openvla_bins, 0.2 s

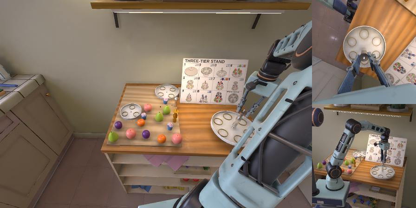R 423 31 624, 0 74 67, -68 -50 54, 29. Base. Camera 619, 0 -74 -67

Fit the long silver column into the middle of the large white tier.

128 128 129 128 128 128 0 128 128 128
